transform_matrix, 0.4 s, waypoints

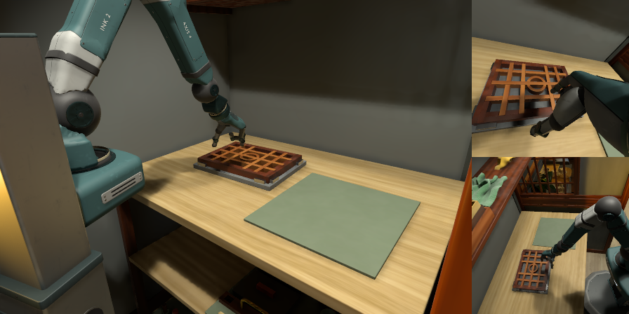R 535 -123 130, 19 32 -93, 67 -73 -12, 57, tips 15 -3 125, 15 96 126, 6 44 74. Base. Camera -347 -526 452, 86 37 -36, 38 -92 -3
matrix: 0.718 0.668 0.194 0.535 0.597 -0.735 0.323 -0.123 0.358 -0.116 -0.926 0.130; gripper: 0.057; thumb: 0.015 -0.003 0.125; index: 0.015 0.096 0.126; middle: 0.006 0.044 0.074
base: 0.000 0.000 0.000

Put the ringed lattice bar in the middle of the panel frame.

done
